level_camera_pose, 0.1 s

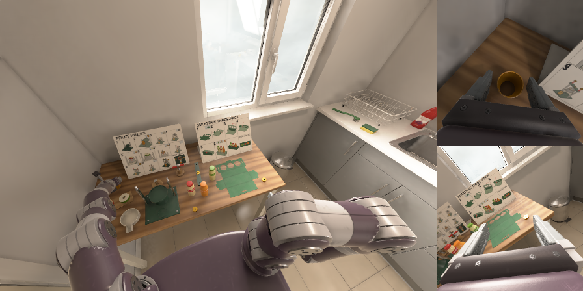R 289 655 308, -8 29 95, 96 29 -1, 94. L -667 816 486, -45 69 56, 77 -1 63, 74. Base. Camera 871, 0 71 71, 100 0 0
R572664327492529595596529499094 L333704371455569556577499563074 B500500500

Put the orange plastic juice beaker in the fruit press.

L333704371455569556577499563046
